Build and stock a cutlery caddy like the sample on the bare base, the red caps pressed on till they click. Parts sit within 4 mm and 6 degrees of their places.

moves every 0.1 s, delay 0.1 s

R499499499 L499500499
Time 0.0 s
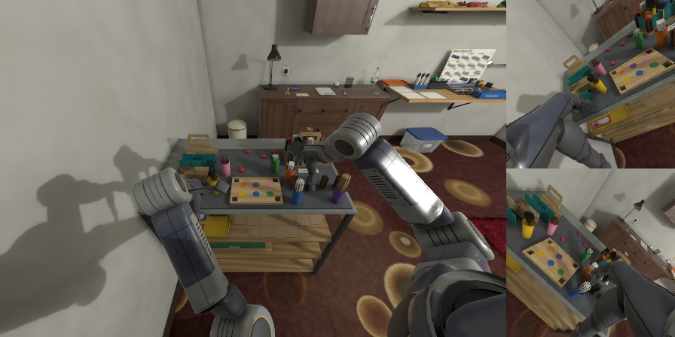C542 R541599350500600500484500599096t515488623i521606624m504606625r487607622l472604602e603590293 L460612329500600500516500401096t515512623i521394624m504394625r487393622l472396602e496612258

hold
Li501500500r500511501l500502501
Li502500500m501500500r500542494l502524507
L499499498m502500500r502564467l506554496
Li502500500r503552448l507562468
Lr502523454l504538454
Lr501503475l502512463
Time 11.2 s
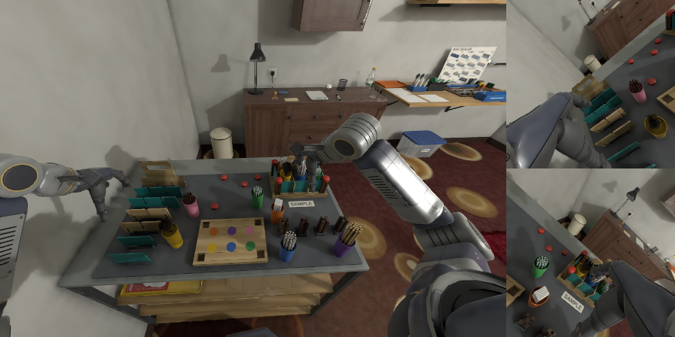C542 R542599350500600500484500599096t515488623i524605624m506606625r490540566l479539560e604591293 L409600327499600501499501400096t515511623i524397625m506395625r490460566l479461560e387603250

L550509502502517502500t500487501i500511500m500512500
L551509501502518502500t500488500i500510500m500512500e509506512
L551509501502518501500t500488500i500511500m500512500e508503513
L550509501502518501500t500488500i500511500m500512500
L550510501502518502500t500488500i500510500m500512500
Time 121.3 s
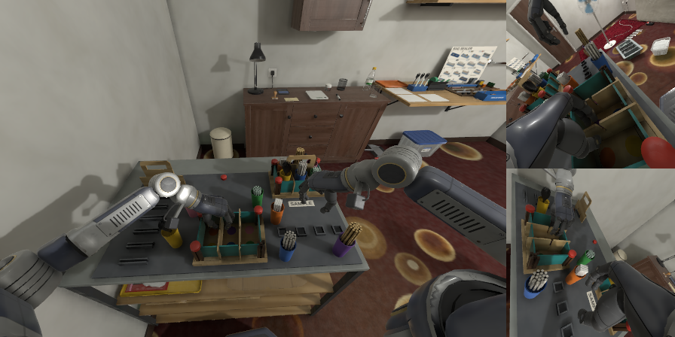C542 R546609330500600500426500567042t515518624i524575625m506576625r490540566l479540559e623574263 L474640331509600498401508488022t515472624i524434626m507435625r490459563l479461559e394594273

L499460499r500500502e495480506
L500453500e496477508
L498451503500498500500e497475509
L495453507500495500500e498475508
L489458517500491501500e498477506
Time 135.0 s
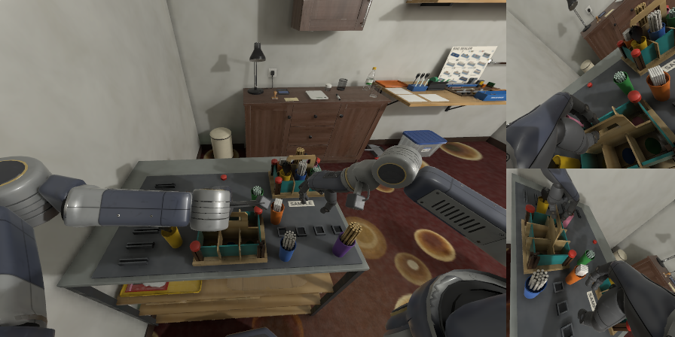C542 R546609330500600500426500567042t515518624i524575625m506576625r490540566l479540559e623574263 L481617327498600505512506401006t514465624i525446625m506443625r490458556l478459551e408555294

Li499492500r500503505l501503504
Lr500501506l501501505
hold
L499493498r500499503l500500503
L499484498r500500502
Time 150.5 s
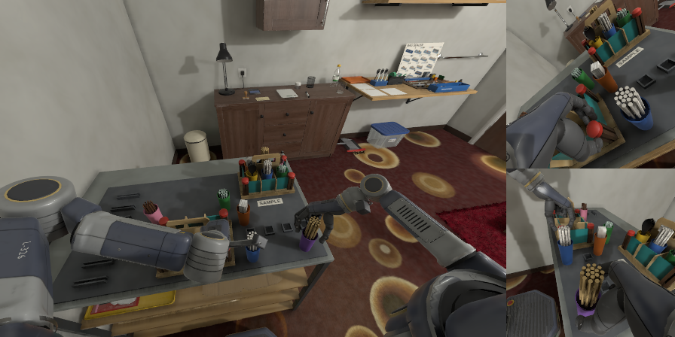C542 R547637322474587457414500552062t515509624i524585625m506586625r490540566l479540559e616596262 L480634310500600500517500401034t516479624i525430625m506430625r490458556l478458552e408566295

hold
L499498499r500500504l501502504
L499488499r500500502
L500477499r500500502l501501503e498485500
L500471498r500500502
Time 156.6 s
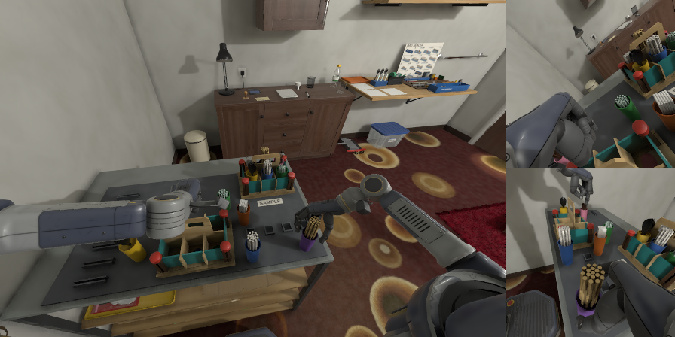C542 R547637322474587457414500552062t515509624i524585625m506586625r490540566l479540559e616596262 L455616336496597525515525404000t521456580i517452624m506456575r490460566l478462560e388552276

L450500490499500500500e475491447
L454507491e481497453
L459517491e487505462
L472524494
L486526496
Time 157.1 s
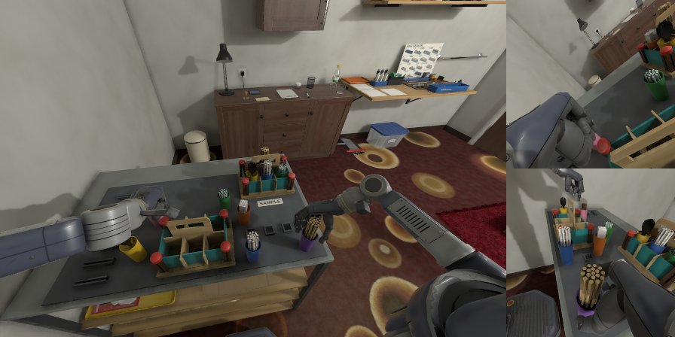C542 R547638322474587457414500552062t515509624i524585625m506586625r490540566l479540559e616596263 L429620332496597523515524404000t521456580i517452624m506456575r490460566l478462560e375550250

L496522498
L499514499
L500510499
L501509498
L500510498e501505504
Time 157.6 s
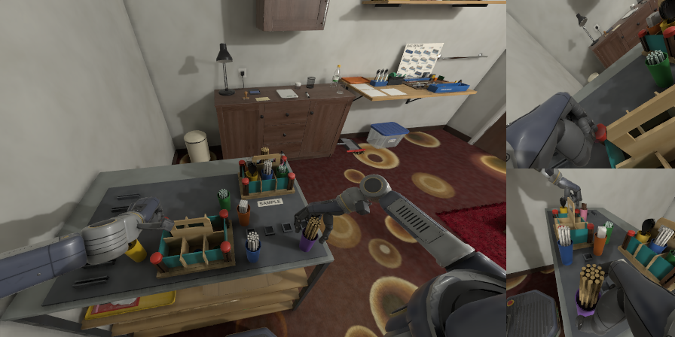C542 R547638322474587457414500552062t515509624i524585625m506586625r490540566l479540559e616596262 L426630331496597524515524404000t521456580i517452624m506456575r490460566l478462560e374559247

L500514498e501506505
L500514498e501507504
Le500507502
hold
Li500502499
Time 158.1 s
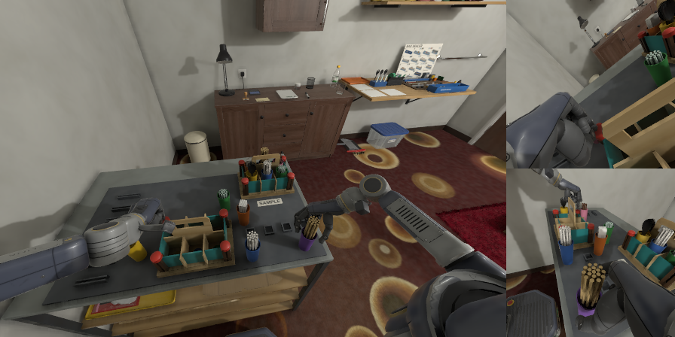C542 R547638322474587457414500552062t515509624i524585625m506586625r490540566l479540559e615596264 L425630332495596526515526405000t521456580i517451625m506456575r490460566l478462560e373560248

hold
L499508499i500503499
L499500499i500501500
L500488500
L501475501i500502499
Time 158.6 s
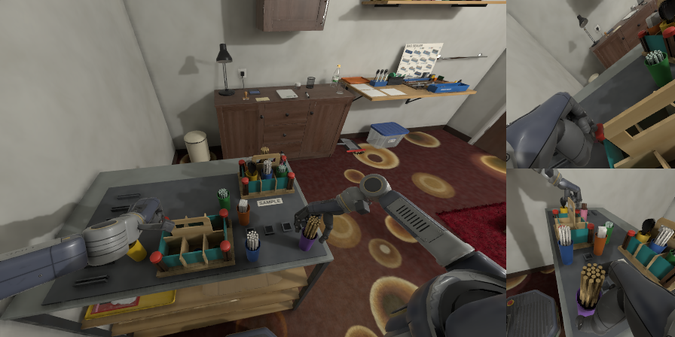C542 R547638322474587457414500552062t515509624i524585625m506586625r490540566l479540559e616596263 L425630331496597524515525404000t521456580i517452625m506456575r490460566l478462560e374559248

R501499498500499500500 L507463497i500501500
L514456494e504475500
L525460490e502497506
L535471486499500500500e505505520
L542483483e511501535
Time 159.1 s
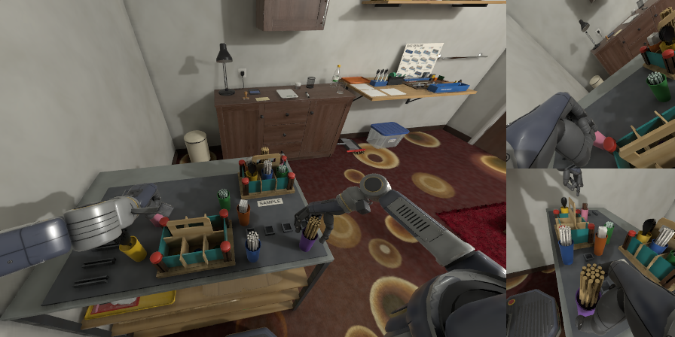C542 R547638322475587457414500551062t515509624i524585625m506586625r490540566l479540559e616596263 L432612330496597524515524404000t521456580i517452624m506456575r490460566l478462560e375549248

L547492482e519499548
L550497481500499499500e525501556
L550499480e533502559
L549501479e543498559
L547504480e552497556
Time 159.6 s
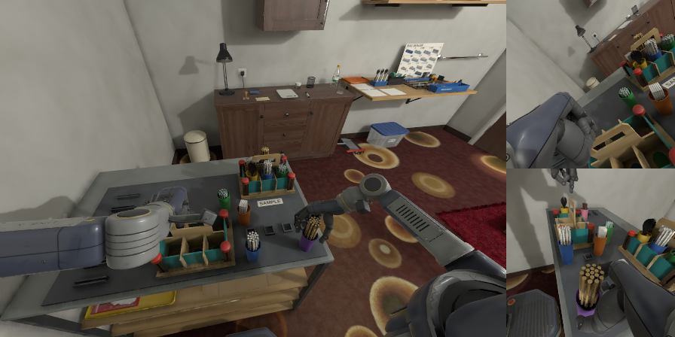C542 R547638322475587457414500551062t515509624i524585625m506586625r490540566l479540559e616596263 L457607320496597523516523404000t521456580i517452624m506456575r490460566l478462560e386549273

L541511483e551505547
L534520485e547515537
L524527488e537521526
L515531492e527521517
L507530495e515517510
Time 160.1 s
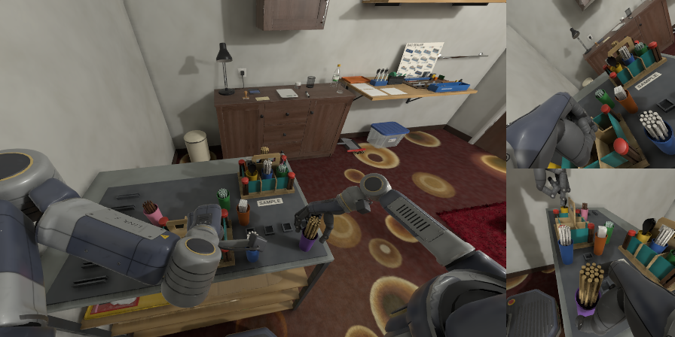C542 R547637322475587457414500551062t515509624i524585625m506586625r490540566l479540559e616596263 L477614311496597523516523404000t521456580i517452624m506456575r490460566l478462560e411554296

L503526496
L500520497
L500513498
L499510499
L499509499
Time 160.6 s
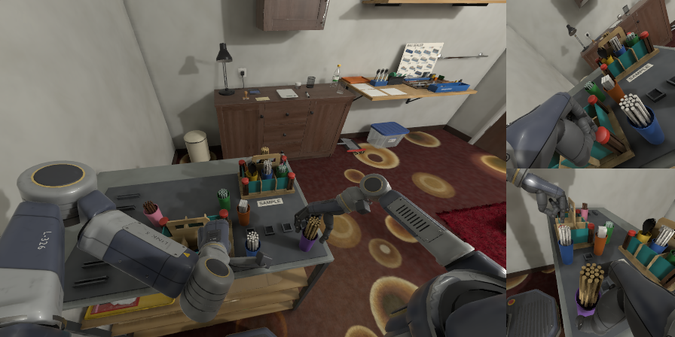C542 R547638322475587457414500551062t515509624i524585625m506586625r490540566l479540559e616596263 L480628310496597523516523404000t521456580i517452624m506456575r490460566l478462560e417562300

L499509499
L499509499
L499510498
hold
hold
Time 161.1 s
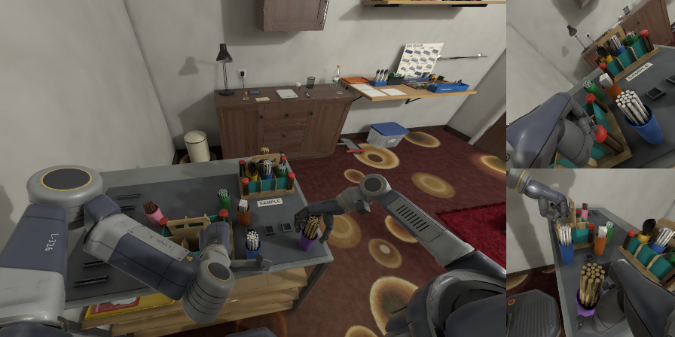C542 R547638322475587457414500551062t515509624i524585625m506586625r490540566l479540559e616596264 L480631311497597524517524404000t521456580i517453624m506456575r490460566l478462560e418564300

L500502500e499496501
L500494501i500499500e499492500
R499499499e500500500 L500484501e497489499
L497476498500499500500e494487497
L484475495500495500500i500501500e485485493
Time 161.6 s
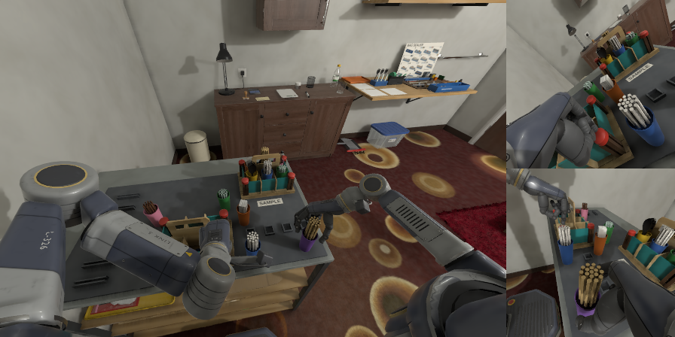C542 R547638322475586457414500551062t515509624i524585625m506586625r490540566l479540559e616596263 L480627311496597522516523404000t521456580i517453624m506456575r490460566l478462560e417561299

L469479493500491500500i500502500e475487487
L458488492500488500500i500501500e470490482
L453496491500486501500i500499500e473482481
L451499491501486501500e473479478
L452500491501486501500e469487474
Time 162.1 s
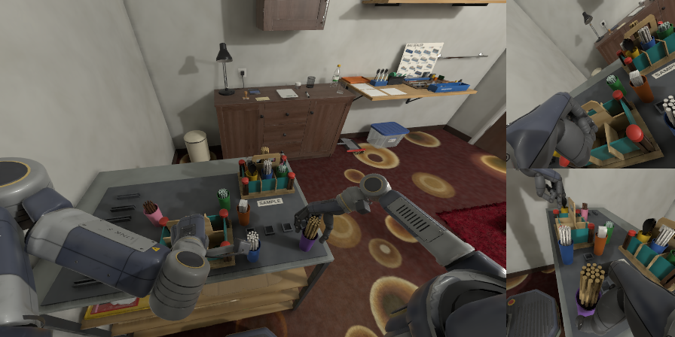C542 R547637322475587457414500551062t515509624i524585625m506586625r490540566l479540559e616596263 L463618308492597521533523408000t521456580i517453624m506456575r490460566l478462560e405553292

L452500490500485501500e468491470
L453500490500485501500i500498501e468491467
L456504491500487501500e473493467
L462510492500489501500e479497472
L476516495500493501500e489505487
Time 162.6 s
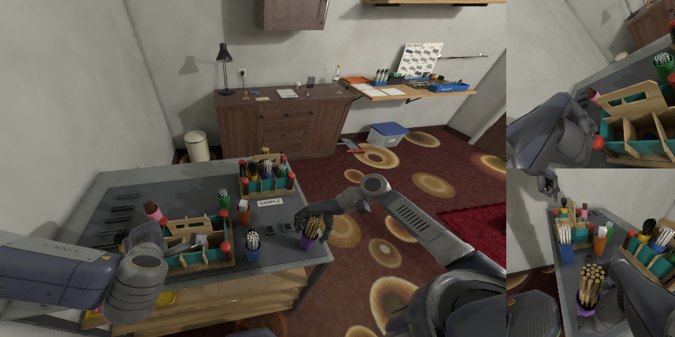C542 R547638322475587457414500551062t515509624i524585625m506586625r490540566l479540559e616596263 L438620303485597519556524420000t521456580i518453624m506456575r490460566l478462560e388548275

L490519498e499512501
L498516499500499500500e503512506
L500512499
L500510499
L500509498
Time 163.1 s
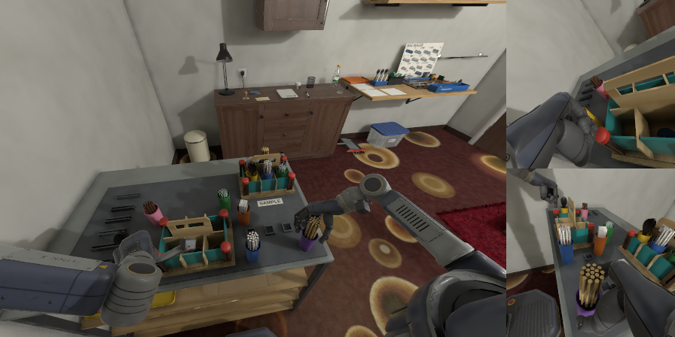C542 R547638322475587457414500551062t515509624i524585625m506586625r490540566l479540559e616596263 L431628302484597518561524424000t521456580i518452625m506456575r490460566l478462560e386552273

L500509498
L500509498
L500509498
L500507498i499501500
L499498499e500493499
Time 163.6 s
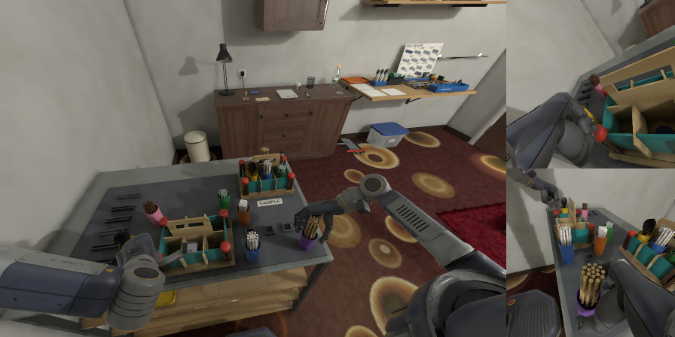C542 R547638322475587457414500551062t515509624i524585625m506586625r490540566l479540559e615596264 L431631302483597519561526425000t521456580i517451625m506456575r490460566l478462560e386555275

L499487500
L499479500
L500478498
L500486498
hold
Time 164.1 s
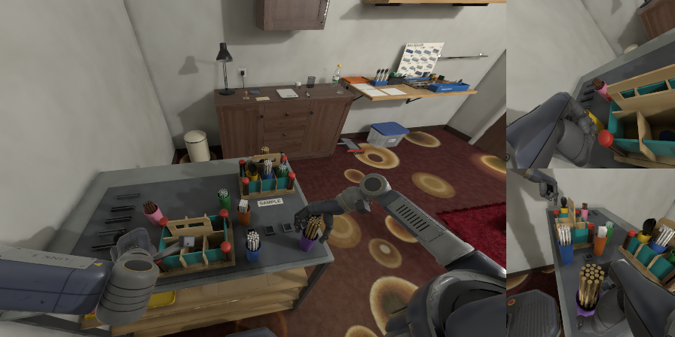C542 R547637322475587457414500551062t515509624i524585625m506586625r490540566l479540559e616596263 L431623302484597518561524424000t521456580i517452624m506456575r490460566l478462560e385549271

hold
hold
hold
hold
L501500498
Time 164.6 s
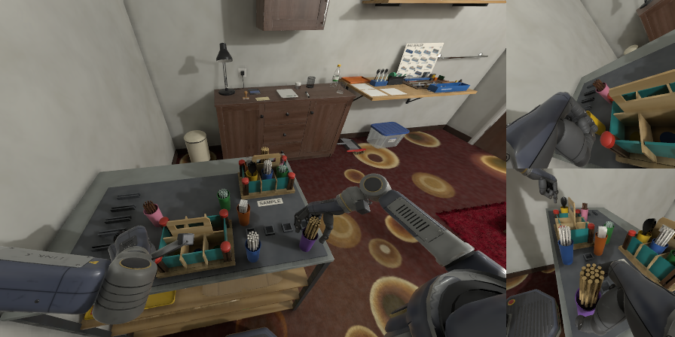C542 R547638322475587457414500551062t515509624i524585625m506586625r490540566l479540559e616596263 L431622302484597518561524424000t521456580i517452624m506456575r490460566l478462560e385548271

hold
hold
hold
Lt499500502i500497501
Lt499502518i499483504m499499511
Lt496519538i501462504m499490532
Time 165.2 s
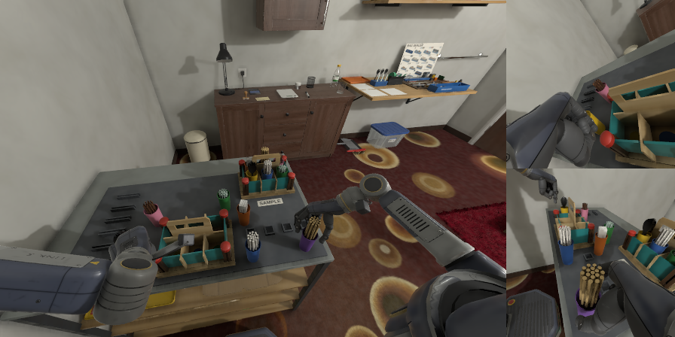C542 R547638322475587457414500551062t515509624i524585625m506586625r490540566l479540559e616596263 L431622302484597518561524424000t521456581i517451625m506456575r490460566l478462560e385548271

Lt495542541i504454501m499461547
Lt495552525i506461497m500441538l501499500
Li505475495m501454518
Lt499519499i504488497m501471503
Lt500508498m501489499
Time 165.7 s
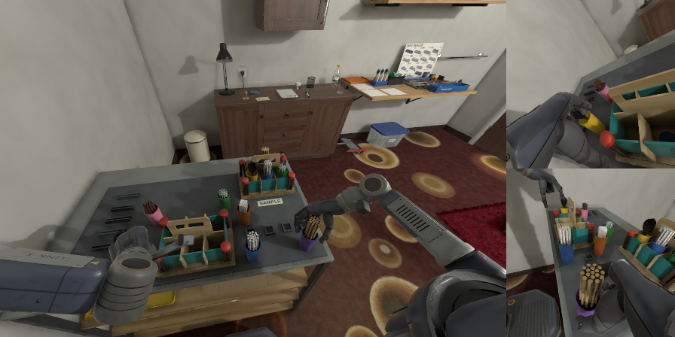C542 R547638322475587457414500551062t515509624i524585625m506586625r490540566l479540559e616596263 L431622302484597518561524424093t515507624i522397625m506402626r490460566l478461560e385548271

hold
hold
Rt500504500i500496500m500497500 Lt500493501i500503501m500504500
Rt500506500i500494500m500495500 Lt500485501i500511501m500513500
Lt500484501i500511501m500513500
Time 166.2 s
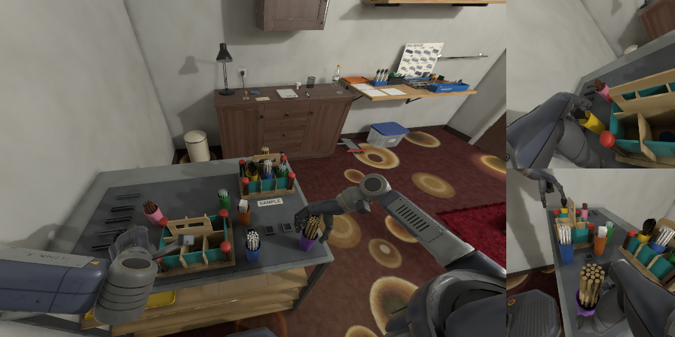C542 R547638322475587457414500551058t515510624i524583625m506584625r490540566l479540559e616596263 L431622302484597518561524424096t515508624i524396625m506396625r490460566l479461560e385548271

Rt500505500i500495500m500495500 Lt500487500i500511499m500513500
Rt500504500i500495500m500495500 Li500510499m500505500
Rt500504500i500495500 Lt500496500i500504500m500505500
Rt500504500i500495500m500496500 Lt500497500m500501500
Rt500499500i500501500m500496500 Lt500499500i500502500m500504500
Ri500501500m500499500
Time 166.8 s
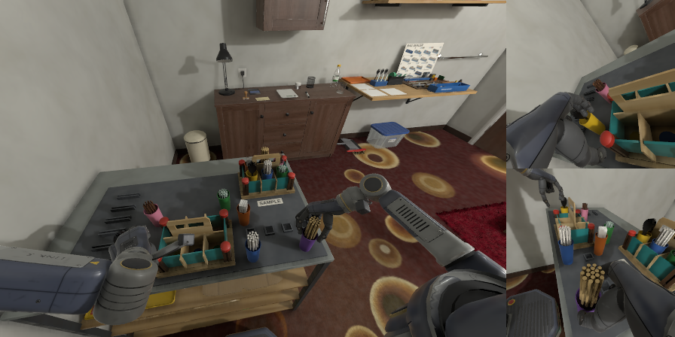C542 R547638322475587457414500551044t515516625i524575625m506576625r490540566l479540559e616596263 L431622302484597518561524424064t515491624i524412625m506412625r490460566l479461560e385548271

Rt500505500i499498500
Rt501511499i499495500m500498500r500500498l500500498
Rt501514498i499494499m500496499r500500497
Rt501511498i500494499m500495499l501500497
Rt500512498i500492499m500493498r500500497
Rt500511498r500500497l501501498
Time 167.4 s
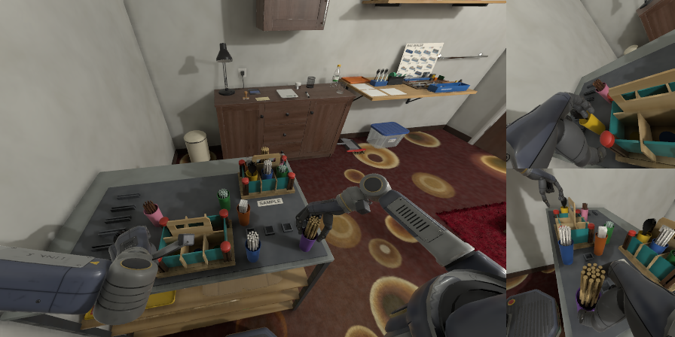C542 R547638322475587457414500551042t515518624i524575625m506576625r490540563l479540557e616596263 L431622302484597518561524424062t515491624i524414625m506414625r490460566l479461560e385548271

Rl500500498 Le494513495
Rr500500497l500500498 Le487531488
Le486541484
Rt501512498i499494499r500501497l500501498 Le490544483
Le492543482
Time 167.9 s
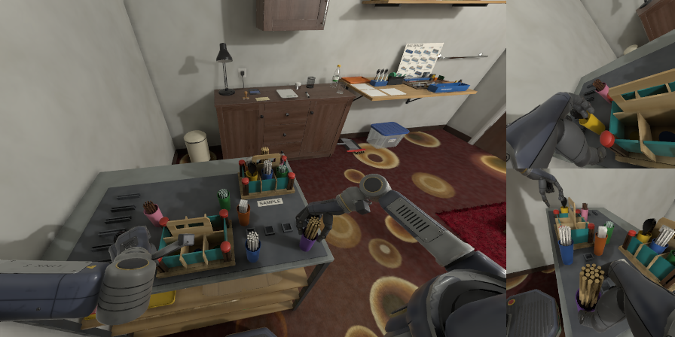C542 R547638322475587457414500551042t515518624i524574626m507575625r491540559l479540554e616596263 L431622302484597518561524424062t515491624i524414625m506414625r490460566l479461560e381560267

Le496542482
Rt502512498r499501498l500501498 Le500542482
Le503541482
Le505540481
Rr500502499 Le508539481
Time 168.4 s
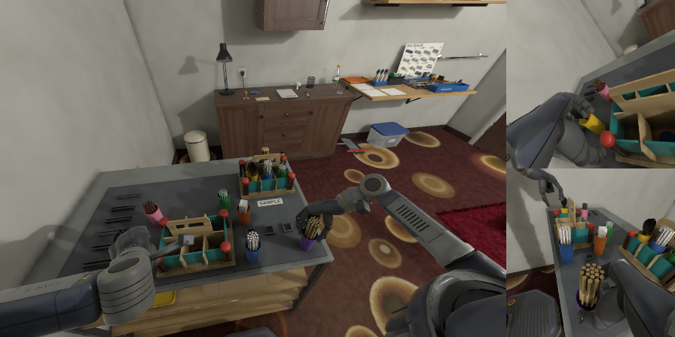C542 R547638322475587457414500551042t515518624i524574626m507575625r490542556l478542551e616596263 L431622302484597518561524424062t515491624i524414625m506414625r490460566l479461560e380583257

Le511538481
Le514537481
Le516536481
R500492499 L500500503500504500500e511524482
R500480499 L500500511498511499500e499504483
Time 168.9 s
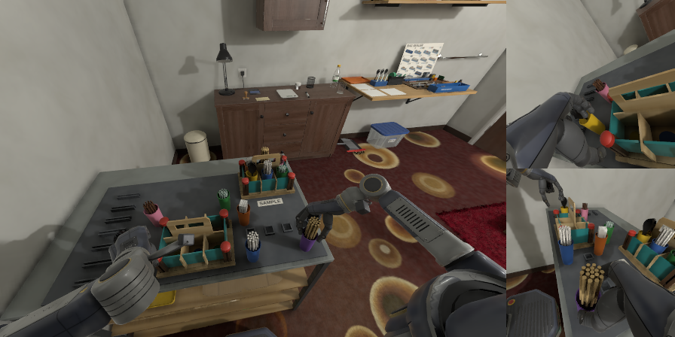C542 R547637322475586457414500551042t515518624i524574626m507575625r490543556l478542551e616596263 L431622302484597518560524424062t515491624i524414625m506414625r490460566l479461560e386604246

R500467499 L500500517497516499500e490490484
R499458499 L500500519497517498500e488485484
R497453500 L499499519497518498500e489485484
R494453502 L499499518497518498500e488486485
R486456506500499500500 L498500517498518498500e491485487
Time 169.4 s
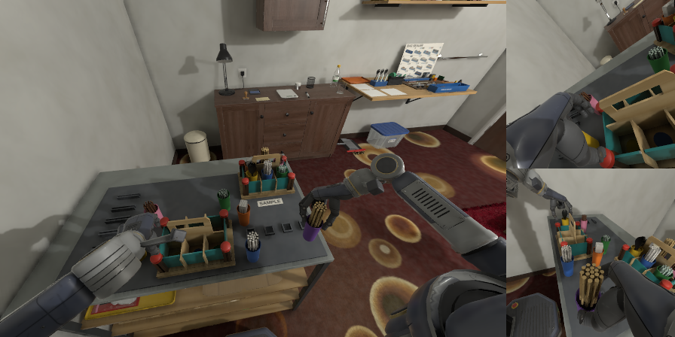C542 R546617322475587457414500551042t515518624i524574626m507575625r490543556l478542551e619588266 L431623312491598515535518408062t515491624i524414625m506414625r490460566l479461560e383601238

R475462511500497500500 L497500517498518498500
R465472516499496501500 L496499517497518497500
R458484519499496501500e482485544 L495499517497517497500
R455492520500496500500 L494500517497517498500
R454497520501495500500 L494500515497518498500
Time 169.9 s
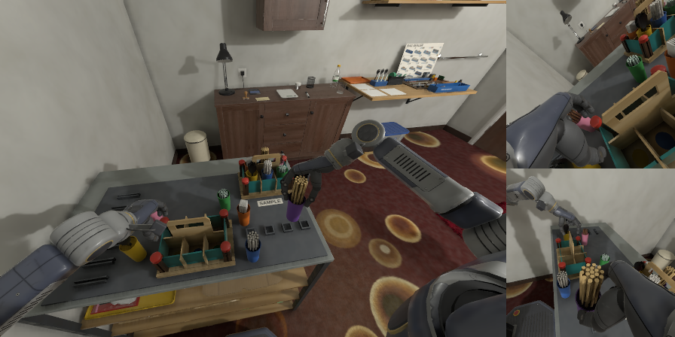C542 R530602330478586455411501545042t515518624i524574626m507575625r490543556l478542551e615577284 L430623322500599511503511401062t515491624i524414625m506414625r490460566l479461560e378592233

R452499519501495500500 L493499514498518498500
R451500516501495500500e466495537 L492499514498518498500
R450500511500495501500e465493533 L491499514497518498500
R449500507500495501500e463494530 L491499514497517498500
R449500503501495500500e461495527 L491499514497517499500
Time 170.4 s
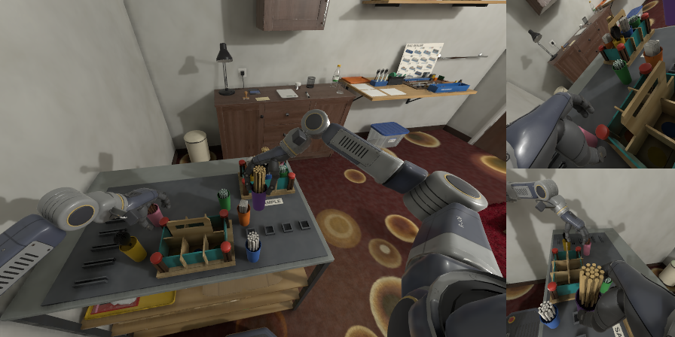C542 R503601339482586453407500536042t515518624i524574626m507575625r490543556l478542551e597574305 L426623330506600504470506405062t515491624i524414625m506414625r490460566l479461560e376584235

R449499499501496500500e461495523 L490499513497518499500
R450499494500496500500e460496520 L489499512497518498500
R450500490500495500500t500512498e459496517 L488500512497518498500
R450500488501495501500e459497514 L487499512498518499500
R451499487501496501500e459498511 L487499511498518499500
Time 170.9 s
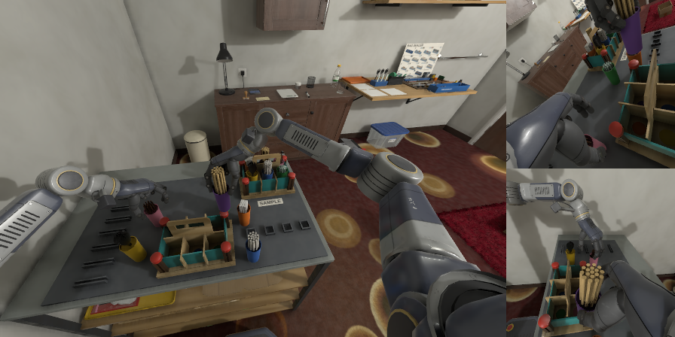C542 R475602337487586451404501526042t515518624i524574626m507575625r490543556l478542551e575571318 L420623337509600496440502420062t515491624i524414625m506414625r490460566l479461560e377583245

R454504487500496500500e458501508 L486500511497518499500
R458513488500496500500e460503505 L486499511497517499500
R469521491500497501500 L485499510497517498500
R484526494501498501500 L484499510497517499500
R495521497 L489499507498513499500
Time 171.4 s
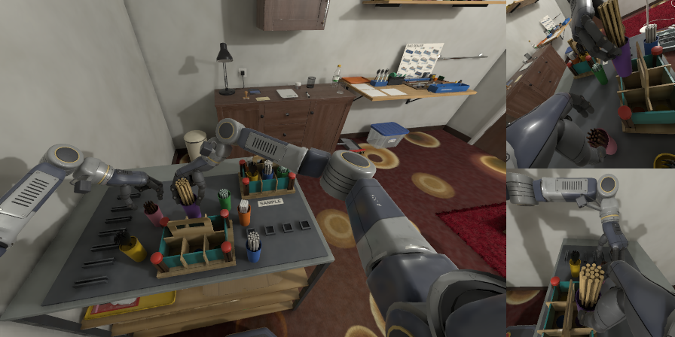C542 R453608332491586450402501520042t515518624i524574626m507575625r490543556l478542551e555572322 L411623343510599487417501444062t515491624i524414625m506414625r490460566l479461560e381580260

R500510498 L497499502499506500500
L500499499
hold
L500499499500500500500
hold
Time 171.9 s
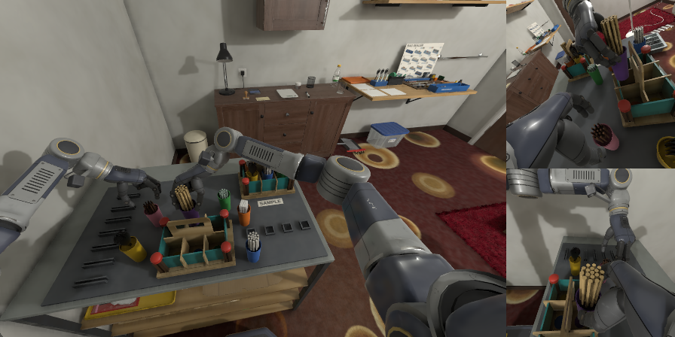C542 R452613331491587451402500519042t515518624i524574626m507575625r490543556l478542551e553575321 L409623345509598485413500451062t515491624i524414625m506414625r490460566l479461560e384578266

hold
L502499499
hold
R503498499
hold
